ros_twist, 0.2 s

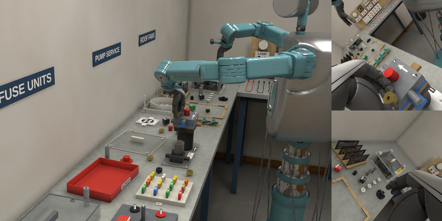R 427 -361 270, 0 0 -100, 26 -97 0, 96, tips 15 -12 123, 24 105 124, 6 106 125. L 515 245 177, 0 1 -100, 15 99 1, 17, tips 14 -32 124, 24 -63 125, 6 -64 124. Base. Camera 166 1733 699, 25 -92 -32, -96 -27 4

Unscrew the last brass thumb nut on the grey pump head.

right_twist: {linear: {x: 0.000, y: 0.000, z: 0.000}, angular: {x: 0.00, y: 0.00, z: 0.00}}
right_gripper: {position: 0.096}
right_thumb: {thumb_x: 0.000, thumb_y: 0.000, thumb_z: 0.000}
right_index: {index_x: 0.000, index_y: 0.000, index_z: 0.000}
right_middle: {middle_x: 0.000, middle_y: 0.000, middle_z: 0.000}
left_twist: {linear: {x: 0.000, y: 0.000, z: 0.000}, angular: {x: 0.02, y: 0.01, z: 1.91}}
left_gripper: {position: 0.002}
left_thumb: {thumb_x: 0.000, thumb_y: -0.006, thumb_z: 0.000}
left_index: {index_x: 0.000, index_y: 0.006, index_z: 0.000}
left_middle: {middle_x: 0.002, middle_y: 0.007, middle_z: 0.002}
cmd_vel: {linear: {x: 0.000, y: 0.000}, angular: {z: 0.00}}
